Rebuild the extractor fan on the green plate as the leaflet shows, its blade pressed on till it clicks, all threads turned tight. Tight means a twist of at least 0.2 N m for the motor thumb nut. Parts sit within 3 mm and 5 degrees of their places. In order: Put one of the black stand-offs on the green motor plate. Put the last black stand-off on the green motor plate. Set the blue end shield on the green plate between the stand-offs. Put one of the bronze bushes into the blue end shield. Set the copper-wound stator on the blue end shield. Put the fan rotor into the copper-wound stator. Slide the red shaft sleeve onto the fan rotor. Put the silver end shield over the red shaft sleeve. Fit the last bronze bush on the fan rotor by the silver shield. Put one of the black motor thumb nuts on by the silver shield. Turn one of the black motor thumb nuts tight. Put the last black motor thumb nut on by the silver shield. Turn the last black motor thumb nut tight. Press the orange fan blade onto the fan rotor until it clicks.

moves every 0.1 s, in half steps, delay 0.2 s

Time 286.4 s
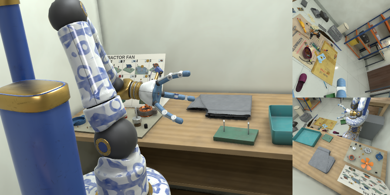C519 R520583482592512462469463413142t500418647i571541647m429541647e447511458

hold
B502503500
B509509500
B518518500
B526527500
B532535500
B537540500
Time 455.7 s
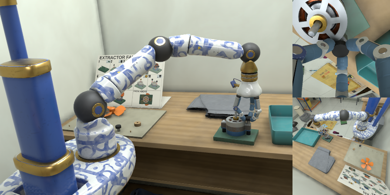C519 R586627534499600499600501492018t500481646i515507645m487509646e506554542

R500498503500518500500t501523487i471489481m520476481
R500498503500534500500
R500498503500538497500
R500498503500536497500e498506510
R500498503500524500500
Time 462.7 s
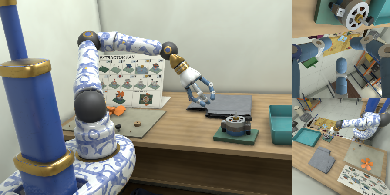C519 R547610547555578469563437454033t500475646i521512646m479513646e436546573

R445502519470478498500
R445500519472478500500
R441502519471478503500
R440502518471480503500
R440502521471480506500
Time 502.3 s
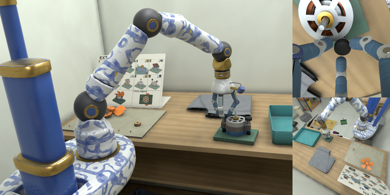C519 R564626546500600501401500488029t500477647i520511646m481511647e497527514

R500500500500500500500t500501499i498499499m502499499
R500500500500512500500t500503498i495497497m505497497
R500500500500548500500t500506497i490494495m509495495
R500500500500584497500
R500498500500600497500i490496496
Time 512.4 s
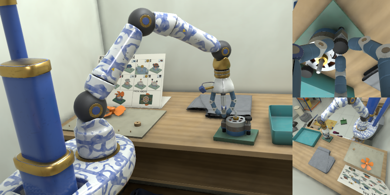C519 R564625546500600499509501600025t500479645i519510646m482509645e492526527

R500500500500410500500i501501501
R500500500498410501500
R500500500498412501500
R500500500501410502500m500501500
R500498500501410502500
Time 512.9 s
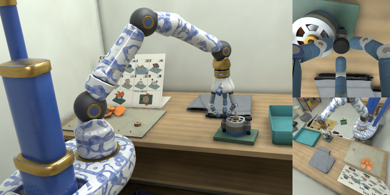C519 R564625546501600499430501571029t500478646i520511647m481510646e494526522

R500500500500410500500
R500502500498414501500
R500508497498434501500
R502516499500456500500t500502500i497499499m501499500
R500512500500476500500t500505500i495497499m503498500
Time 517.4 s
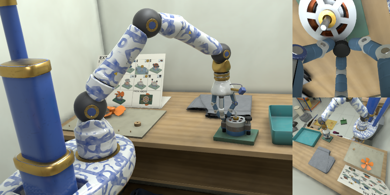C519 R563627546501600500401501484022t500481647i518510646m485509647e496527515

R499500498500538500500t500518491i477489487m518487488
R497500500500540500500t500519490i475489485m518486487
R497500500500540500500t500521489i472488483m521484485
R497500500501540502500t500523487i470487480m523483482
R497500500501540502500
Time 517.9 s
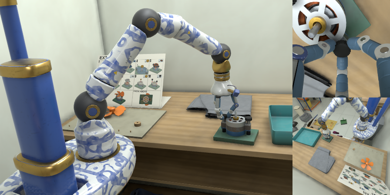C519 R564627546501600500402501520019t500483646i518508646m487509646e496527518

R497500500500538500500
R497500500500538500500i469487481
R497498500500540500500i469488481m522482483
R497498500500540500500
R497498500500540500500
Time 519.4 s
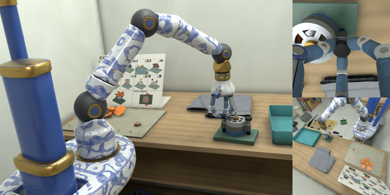C519 R564627546501600499447501585019t500483646i518507646m487509645e494527523

R496498501502538499500
R496498501500524500500
Rt501523487m520479482
Rt501523487i468491480
Rt501523487
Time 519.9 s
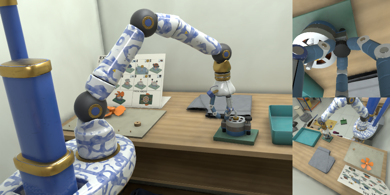C519 R564627545501600499472501596019t500483646i518507646m487509645e494527525

R497498503501504502500t501523487
R497498503501518502500t502523487
R497498503502532499500t502523487m520479483
R497498503502540499500t502523487
R497498503500538500500t502523487
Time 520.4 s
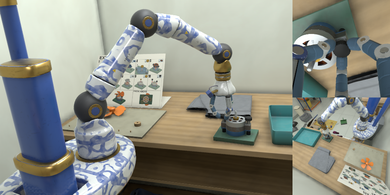C519 R564627545500600499481501598019t500483646i517508646m487509645e494528525

R497498503500524500500t502523487
Rt502523487i468491480
Rt502523487
Rt502523487
R497498503500504500500t502523487
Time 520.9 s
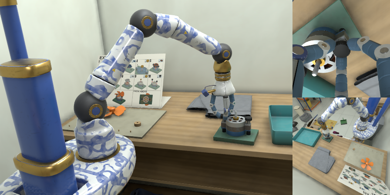C519 R564627545500600499502501600019t500483646i517508646m486508646e493528526

R497498503500518500500t502523487m521479482
R497498503500534500500t502523487i469490481
R497498503500540500500t502523487
R497498503502538499500t502523487i468491481m520478482
R497498503502524499500t502523487
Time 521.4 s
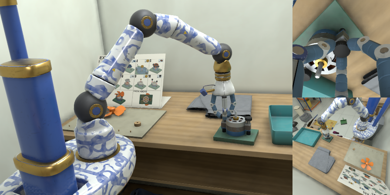C519 R564627545500600499518501598019t500483646i517508646m487508646e493528527

Rt502523487
Rt502523487i468493481m520476482
Rt502523487
R500498503501504502500t502523487i468494481m520475481
R500500503501518502500t502523487m520475481e497504513
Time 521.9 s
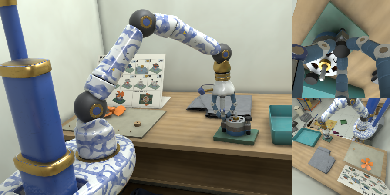C519 R564627545501600499531501595019t500483646i517507645m487509646e492528528

R500500503500534500500t502523487
R500498503500540500500t502523487m519475481
R500498503500538500500t502523487i467494481m519474481
R500500503500524500500t502523487
Rt502523487i467495481
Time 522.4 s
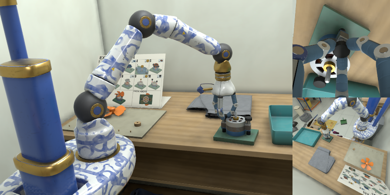C519 R564627545500600499552501586019t500483646i517507645m487509646e492529531

Rt502523487
Rt502523487m518473481
Rt502518491i475493486m518480486
Rt501506498i491498497m506493497
Rt500499500i501500500m500501500
Rt500499500i501501500m499501500
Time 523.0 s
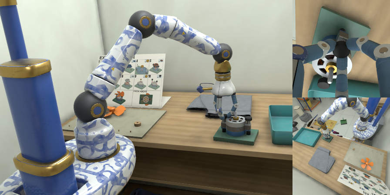C519 R564627545500600499557501582019t500482646i517507645m486509646e492529531

Rt500499499i501502499m498501499
Rt500499499i501502499
Rt500499499i502502500m498501500
Ri501501500
R500494500t500499500
R500474500i499500500m498501500
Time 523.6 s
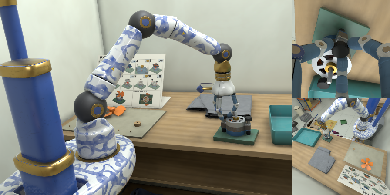C519 R564627546500600499558501582026t500478646i520508645m484511646e492529532

R496454501503500500500t500497500i502501500m496502500
R479448515511500507500t500495500i504504501m494503500
R459452528520502515500t500495500m494502500
R448464534525502518500i503504501m496501501
R445476537528500521500
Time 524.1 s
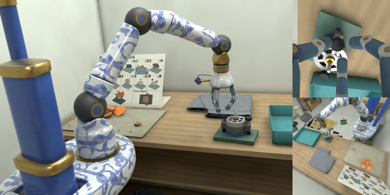C519 R560618548496600505558498581034t500474646i522511646m479514646e489526529

R443484541529500523500
R442490542529500523500
R440492541530500522500
R439494542532500523500
R437496543530500524500
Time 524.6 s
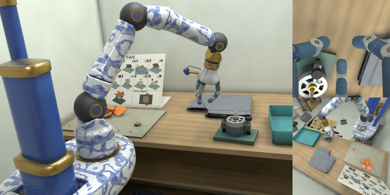C519 R544612560477593530560489579039t500472646i524513646m476514647e486521523

R433498547529500523500
R425498551530500522500
R419500556530500522500
R419502558526500520500
R415502561521500516500
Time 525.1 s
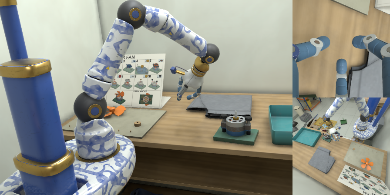C519 R525610573460574554563480575039t500472646i524513646m476514647e484519519

R414504562517500512500
R414504559512500508500
R414506559
R414506562500500500500
R414506562493500495500
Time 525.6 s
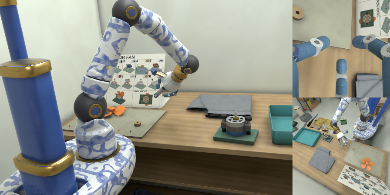C519 R501611590452560565566476571039t500472646i524514646m476514647e480517520

R415508561488500492500
R417508562481500487500
R417510562478500482500
R420510560475500479500
R426510558472502479500
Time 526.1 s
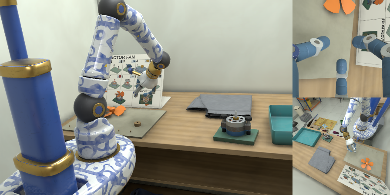C519 R477613607457570557564479574039t500472646i524514646m476514647e468513525

R432512553472502479500
R435514550472500479500
R438516548471502480500
R443518547471502480500
R444522545471502477500
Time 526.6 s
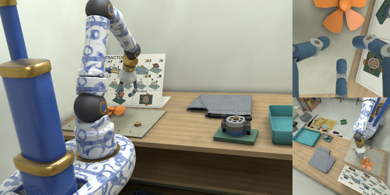C519 R457618621473590535560488579039t500472646i524514646m476514647e456513534

R444526543471502477500e437540572
R446534541474502477500
R451542538475502479500
R467542526479502484500
R483536514486500489500
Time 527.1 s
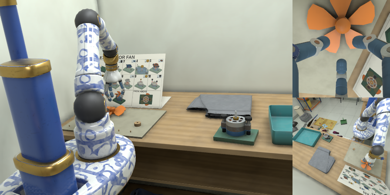C519 R441626632493599509559497581039t500472646i524514646m476514647e441523553

R494520505
R498506501
hold
R500500500500500500500
hold
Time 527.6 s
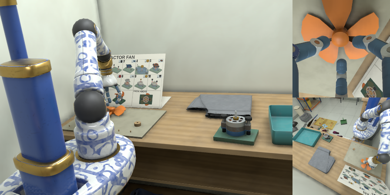C519 R438633635500600500559500581039t500472646i524514646m476514647e435532563

R499502498
R497516497
R497530497t500502500i498499500m503498499
R499534498t500507500i496498500m505497499
R499530498t500504500m504497500
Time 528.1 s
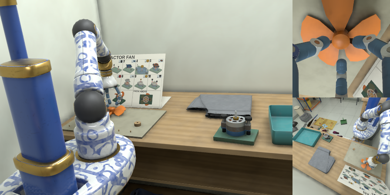C519 R438635635500600499559500580039t500472646i524514646m476514647e435533563

R500518500t500504500i496498500m503497500
R500506500t500504500i496498500m499500500
Rt500499500i496498500
Rt500503499i496498498m505497498
Rt500508496i489493494m514492494
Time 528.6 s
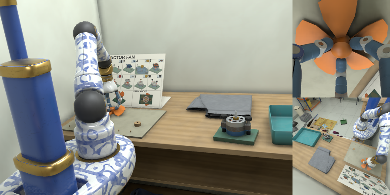C519 R437641634500600499559500580029t500478647i520512647m479512647e435535565

Rt500511495i487492493m517491493
R500496500m515492493
R503480497
R508462494t500510496
R525448483500498500500
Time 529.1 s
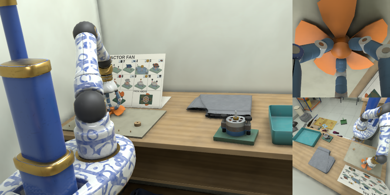C519 R437640634500600499559500580026t500479646i518510646m481511646e435535565

R542442469
R558442458500498500500
R569446449498496501500t500511495i486492493m514491493
R575452447497496500500t500513495i484491492m516490492
R577460445499496498500t500514493i482490490m518489490
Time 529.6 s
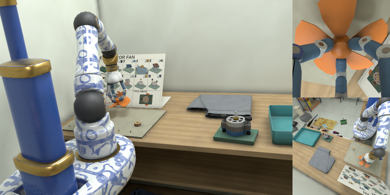C519 R448625627500600500558500582026t500479646i518510646m481511646e439526556

R578466444t500515494m519489490
R581468442498496501500
R581472442497496500500i482490490
R581474442497496500500
R580476443
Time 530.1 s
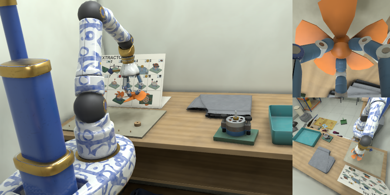C519 R471615612500600500555500584026t500479646i518510646m482510646e447516543

R583478440499498498500
R583480440499496498500
R581480442
R583482440500496500500
R583484440500496500500
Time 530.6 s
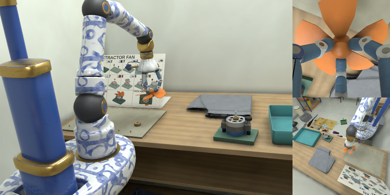C519 R494609596500600500552500586026t500479646i518510646m482510646e453512533

R583486440497496500500
R583488440
R583490440499498498500
R583490440500496500500
R583490440500496500500
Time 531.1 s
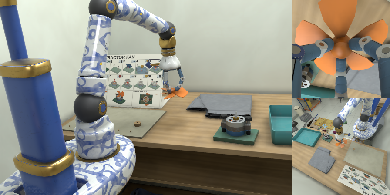C519 R517605579500600500549501587026t500479646i518510646m482510646e460512529

R583492440499496498500
R583494440
R583496440499498498500
R583498440500496500500
R583500440500496500500
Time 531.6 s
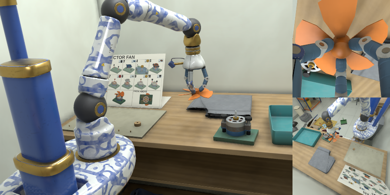C519 R541603563500600500546500589026t500479646i518510646m482510646e470515528

R584504442
R583506443499498498500
R577512445499496498500
R566518451
R549522465500498497500e538528500
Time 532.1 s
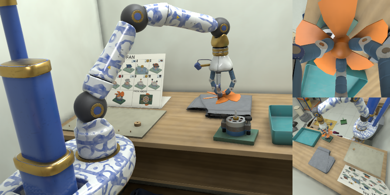C519 R565604547499600499543501590026t500479646i518510646m482510646e486523527

R529522479
R512514493
R503504497500500500500
hold
hold
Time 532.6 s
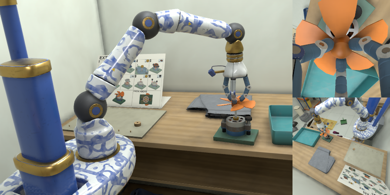C519 R574609540500600500541500591026t500479646i518510646m482510646e495529527

R500514500500500497500
R500528500500498497500t500515493i482489490
R498526501
R498518501
R500514500
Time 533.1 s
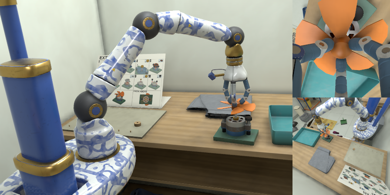C519 R574613540501600500541500591026t500479646i518510646m482510646e496530527

R500514500
R500516500
R500514500
R500508500
hold
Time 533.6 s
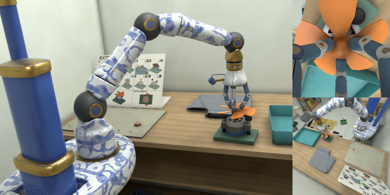C519 R574617540501600500541500591026t500479646i518510646m482510646e497531527

hold
R500506500
R500512500
R500516500
R500522500
R500526500
R500530500
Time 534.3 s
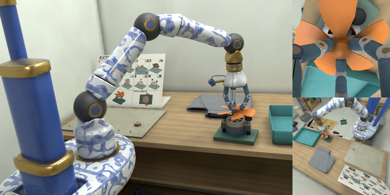C519 R574618540502600500541500591025t500479646i518510645m482510646e497531528

hold
hold
R501516502
R500504500
R500498500
R498494501
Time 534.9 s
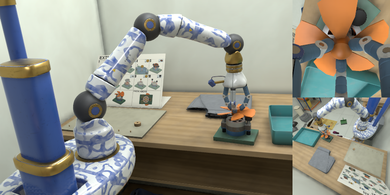C519 R574619540502600500541500591025t500479645i518510645m482510645e497531528

R500494500
hold
R500496500
hold
Rt500511495i486492493m515492493
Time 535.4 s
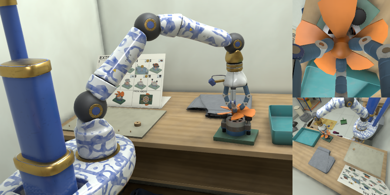C519 R574618540501600500541500591026t500479646i518510646m482510646e497531527

R500500500t500504499i495497498m505497498
R500502500t500499500i501500500m499500500
Rt500499500i501501500m499500500
R498498501t500498500i501501500m499501500
R498480501t500498500i502501500m498501500
R499460498500500497500t500499499
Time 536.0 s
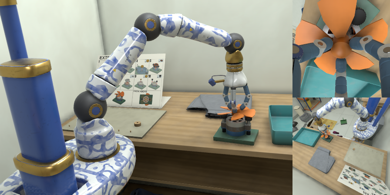C519 R574618540501600500541500591030t500477646i520511646m480511646e497531527

R496452498504500486500t500493500i506504500m494504500
R490452498508500478500t500487500i511507500m489507500
R487456497509500472500t500483500i515509500m485509500
R490460498508500468500t500488500
R489464499509500467500
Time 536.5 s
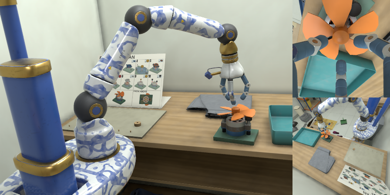C519 R573607540513599504540491591049t500467646i528516646m472516646e490524525

R487464497510498468500i503502500
R487464497510498468500
R489464499509500467500
R489464499508500468500
R490466498509500470500
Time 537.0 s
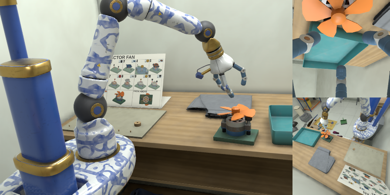C519 R571597539543589513534471589069t500458646i537521646m463521646e471512517

R490466498510500468500
R490466498509500467500
R490466498508500468500
R492468499509500470500
R493476501508498478500
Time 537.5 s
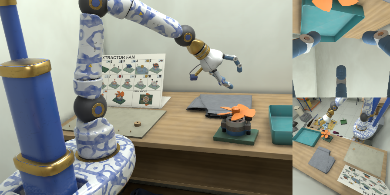C519 R569586538568570519523454586069t500458646i537522646m463521646e457506508

R496484501506498485500
R500494500504500492500
hold
hold
hold
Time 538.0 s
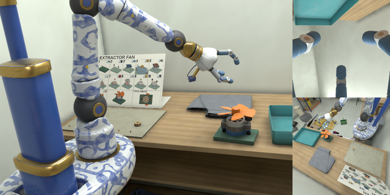C519 R568581538579557523515447583069t500458646i537522646m463521646e451505503

hold
hold
hold
hold
hold
